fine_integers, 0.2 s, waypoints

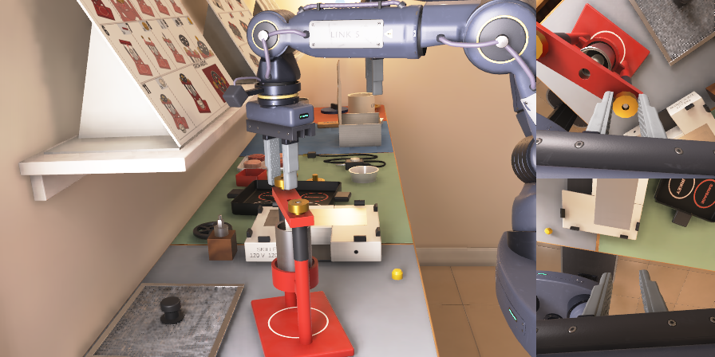R 402 -247 319, 0 0 -100, 26 -97 0, 32. L 556 134 237, 1 0 -100, 74 -67 1, 29. Base. Camera 430 1012 500, 16 -95 -28, -99 -15 -7
40194,-24748,31880,31129,4082,-18,3220,55563,13438,23672,28714,12661,199,2866,0,0,0

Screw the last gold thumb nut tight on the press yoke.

40133,-24735,31902,31131,4083,-9,3220,55101,13373,23703,30897,5611,47,2459,-10,10,-1
